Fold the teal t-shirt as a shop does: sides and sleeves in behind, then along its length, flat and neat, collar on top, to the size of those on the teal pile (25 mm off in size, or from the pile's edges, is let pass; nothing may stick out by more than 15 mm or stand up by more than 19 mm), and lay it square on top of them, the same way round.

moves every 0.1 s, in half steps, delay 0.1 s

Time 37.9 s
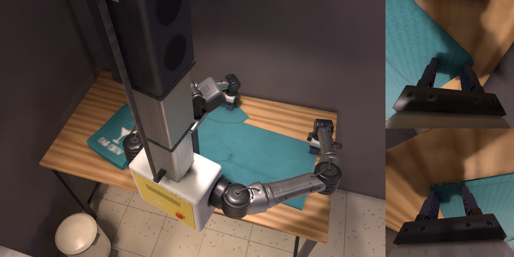C552 R627856491500600500457500410050e606791414 L528856570500600500543500590050e455793538

R500500500
R500502500 L500502500
R500504500 L500506500
L500508500
R500502500 L500506500
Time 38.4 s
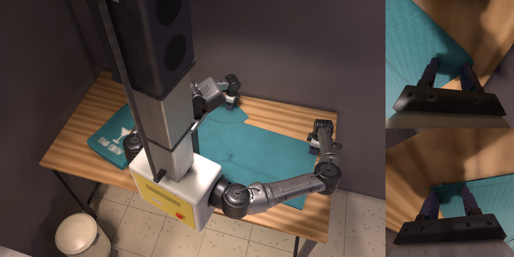C552 R627857491500600500457500410050e606791414 L528857570500600500543500590050e456794538

R500502500 L500504500
R500502500
R500504500 L500504500
hold
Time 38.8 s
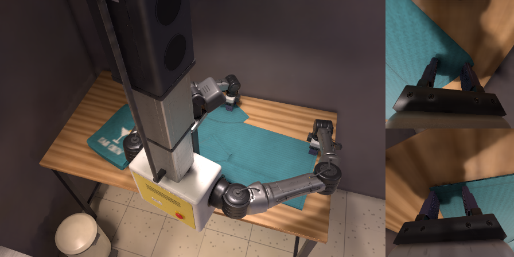C552 R627857491500600500457500410050e606792414 L529858571500600500543500590050e456794538

R500502500
R500502500
R500504500 L499506498
hold
R498504500
R499506498
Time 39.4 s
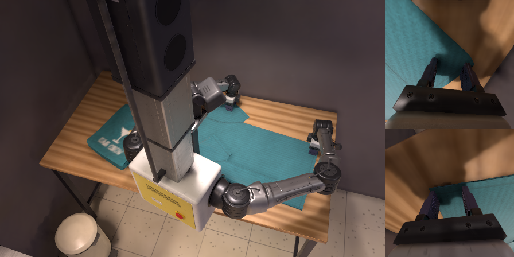C552 R627858491500600500457500410050e606792414 L529858570500600500543500590050e456794538

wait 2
R499504498500500500497 L500506500500500500497
R499506498
L499506498
L499506498498500500508
R499506498500500500497
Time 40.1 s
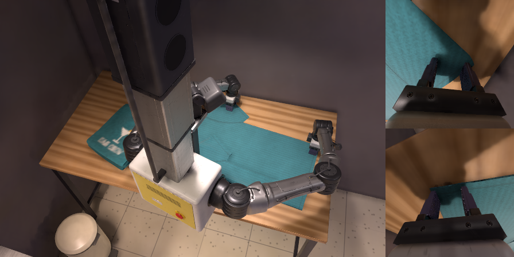C552 R627858491500600500457500410047e606792414 L529858571500600500543500590048e456794538

L499504498500500500497
R500506500500500500497 L499506498
hold
R499506498500500500497 L498506500500500500508
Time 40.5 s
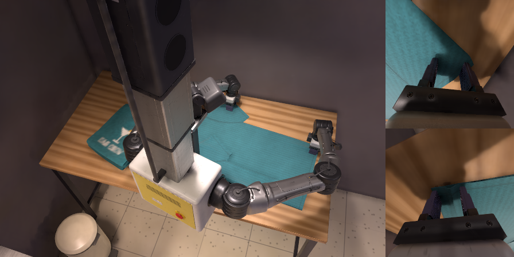C552 R627858491500600500457500410042e606792415 L529858571501600500543500590048e455794538

R499506498
R499506498500500500497 L499506498500500502497
hold
R499506498500500500497
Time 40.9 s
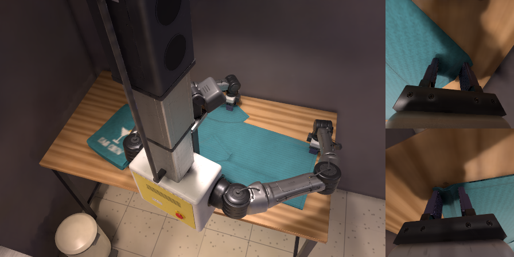C552 R627858491500600500457500410036e606792415 L529858571500600500543500590046e456794537

L499506498500500500497
R499506498500500500497
L497506497498500500497
R499508498500500500497
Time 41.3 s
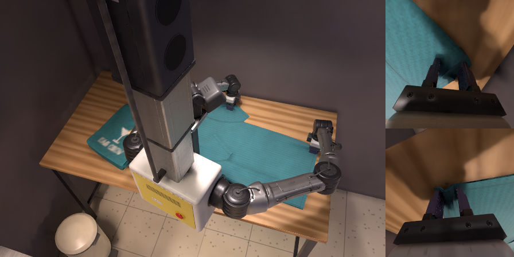C552 R627858491500600500457500410031e606792415 L529858571500600500543500590037e456794538

R498506500 L498506500500500500497
R498506500500500500497
L498506500500500500497
R499506498502500500497
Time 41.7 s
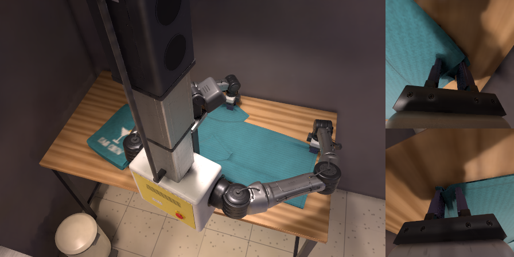C552 R627858491500600500457500410026e606792415 L529858571501600500543500590032e456795538

L497506497500500502497
R499508498500500500497
L498506500500500500497
R499506498500500500497
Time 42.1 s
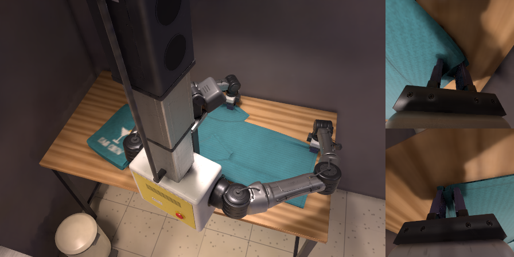C552 R627858491500600500457500410020e606792414 L529858571500600500543500590026e456794538

L497508497500500500497
R498508500500500500497
L498508500500500502497
R499506498500500500497
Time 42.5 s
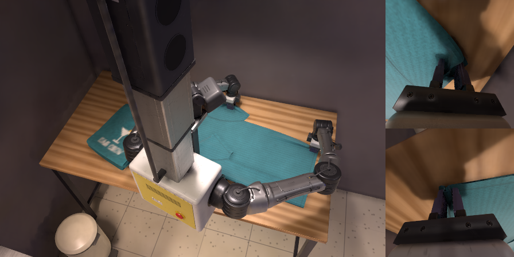C552 R627858491500600500456500410015e606792415 L529858571501600500543500590021e455795538

L497506497500500500497
R499508498500500500497
L498506500500500500497
R499506498500500500497
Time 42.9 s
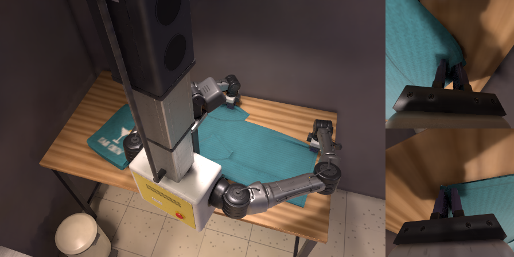C552 R627858491500600500456500410011e606792415 L529858571501600500543499590016e455795538

L497506497500500502497
hold
L498506500500500500497
R499508498
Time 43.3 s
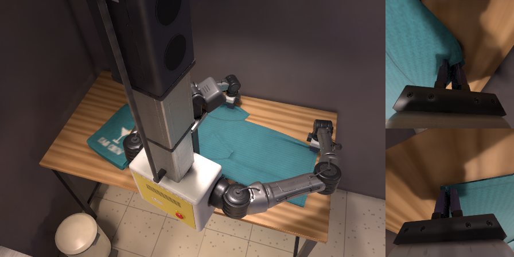C552 R627858491500600500456500410008e606792415 L529858570500600500543500590010e456795538

L498508500498500500497
hold
L497506497500500502497
R499506498
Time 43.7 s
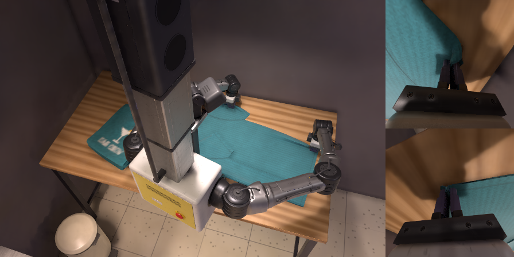C552 R627858491500600500456500410008e606792415 L529858571501600500543500590004e456795537

hold
L498506500500500500500
R499508498
L497506497500500500508
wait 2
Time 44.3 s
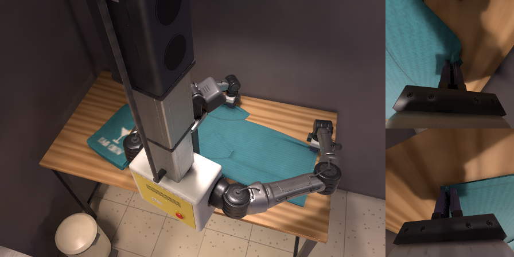C552 R627858491500600500456500410008e606792414 L529858570501600500543500590004e455795538

R499506498 L498508500
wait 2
R499508498
hold
L496506499
hold
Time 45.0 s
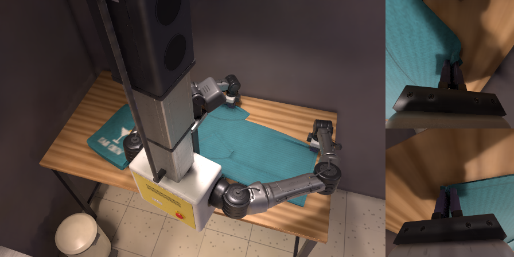C552 R627858491500600500456500410008e606792414 L529858571501600500543500590004e456795538

hold
R499508498500500500497 L498506500500500502504
hold
L496506499500500500500
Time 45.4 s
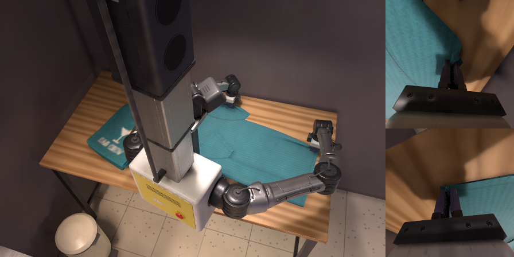C552 R627858491500600500456500410008e606792414 L529858571500600500543500590004e456795537

hold
R499504498 L498500500
R499502498 L499494498
R498500500 L499488498
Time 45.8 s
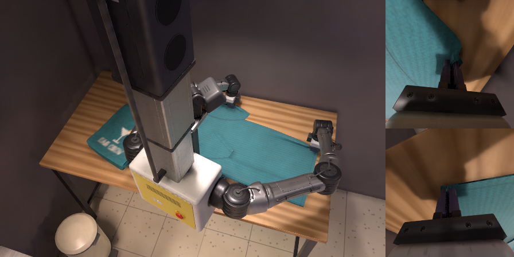C552 R627858491500600500456500410004e606792414 L529858570500600500543500590004e455795538

R498498500500500500497 L498482500
R500494498 L497474497
R500492498 L497468495
R499490498500500500504 L496464491
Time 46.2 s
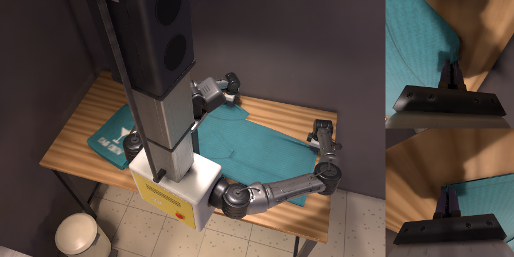C552 R627857491500600500456500410004e606792414 L528853570500600500543500590004e454792538

R497488495 L493458486
R498486493 L490454483
R498488493 L489456479
R496488493 L488456474e473470510
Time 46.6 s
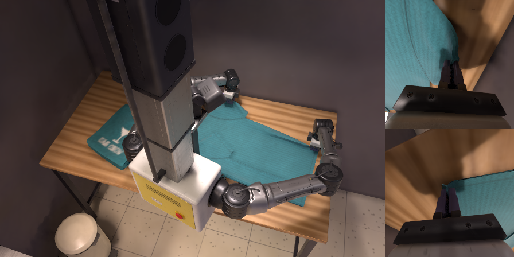C552 R626854490500600500457500410004e607791412 L527843566500600500543500590004e450788541

R496488491 L485458469e477466511
R494488490502500500500 L483460467502500500500e471472509
R495488488504500499500 L482462463502500499500e471476509
R495490486505500497500 L480464458502500499500
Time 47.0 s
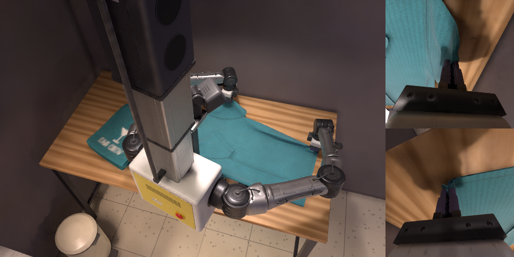C552 R625851488500600501456501410004e608789410 L523834560501600501543499590004e444781543

R493490486507500498500 L478468455505500497500
R491490487507500498500 L476474455505500497500
R493492486507500496500 L477476453505500497500
R493494486507500496500 L475478451507500498500
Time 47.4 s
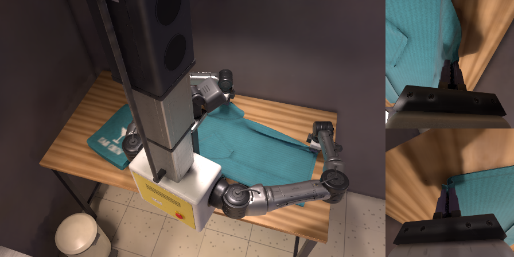C552 R624849485503600506456507410004e609788403 L518827550503600505543494590004e436777545

R494492484509500496500 L474482448507500498500
R494494484509500496500 L474488448505500497500
R492496484507500498500 L474492446505500497500
R492498484507500498500 L474494448505500497500e485488501
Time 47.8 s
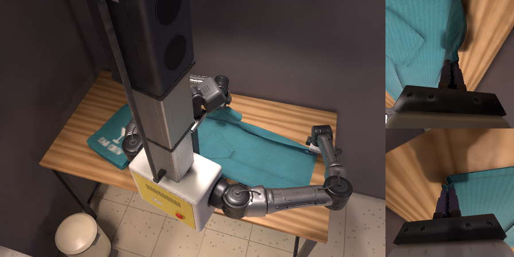C552 R622848481506599513457514411004e610787396 L513824538505599510543488590004e430774545

R492498484509500496500 L474498448507500498500e485486501
R492498484509500496500 L474504448507500498500e487492501
R494498484507498496500 L474508448505500497500
R493500486507500496500 L476512449505500497500
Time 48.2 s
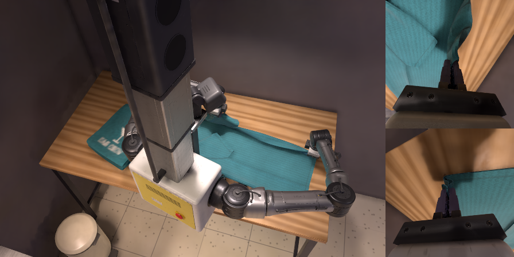C552 R620847478508598519457521412004e610787390 L507824526508598515543483589004e427772546

R493502486507500496500 L477516451507500498500
R493504486509500496500 L479520453507500498500
R493506486509500496500 L478524455505500497500
R493506488507500496500 L480528458505500497500
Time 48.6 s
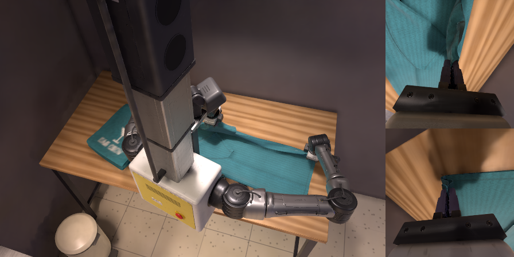C552 R619847475512596525458527413004e610788384 L502828516510597520542477588004e426773546

R495506488507500496500 L481530462507500498500
R497508489507500498500 L482534467507500498500
R496508491509500496500 L483538467505500497500
R496510491509500496500 L487540470505500497500e519520497
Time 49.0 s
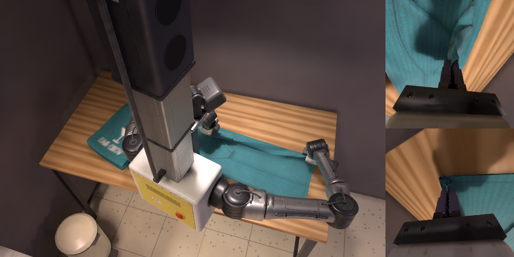C552 R618849472515594531459535416004e609788378 L498836506512596525541472587004e429778546

R496510493507500496500e498496483 L488540474507500498500
R497510495507500496500e499492489 L490540481507500498500
R499508498507500498500e498500491 L493540486505500497500
R499512496504500499500e498508491 L494540490504500499500
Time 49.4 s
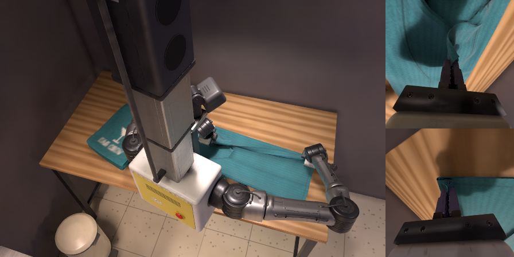C552 R617852471517592536460540417004e609789375 L496845502514595529541467585004e433783545

R499508498505500497500 L496532493
R500506500 L499526498
R500506500 L500520500
L500514500
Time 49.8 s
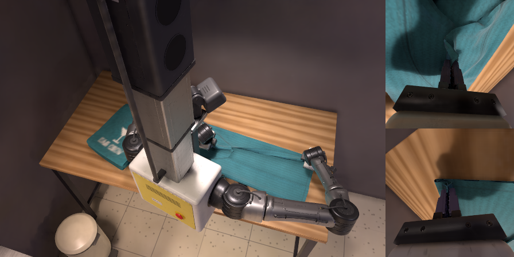C552 R617853470518591538461542418004e609789374 L495851501514594530541467585004e434787545

R500504500 L500510500
hold
hold
L500500500
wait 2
R500500500500500500540 L500500500500500498540
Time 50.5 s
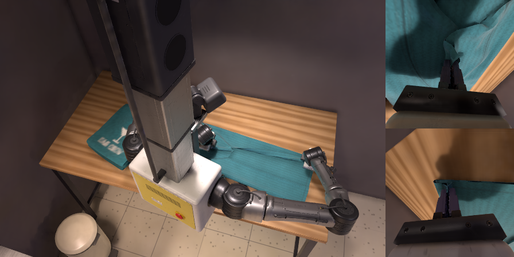C552 R617854470518591538461542418004e609789374 L495852501514594530541466585004e434789545

R500500500498498500540 L500500500500500498540
R500500500495498503540 L500500500498500501540
R500498500491500504540 L500500500493500502540
R500498500486500507540 L500498500488500505540
